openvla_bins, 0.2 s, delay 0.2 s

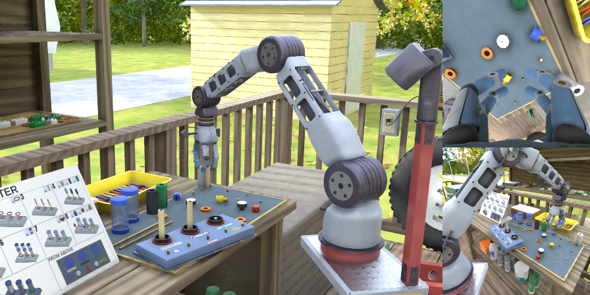R -57 65 1904, -2 97 25, -43 -23 87, 30, tips 19 -23 147, 18 23 147, -18 23 146, -18 -23 147. Base. Camera 670, 1 -97 -24

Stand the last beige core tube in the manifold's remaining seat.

132 124 152 126 182 142 62 128 128 128 128 128 128 128 128 128 128 128 128 128 128 128
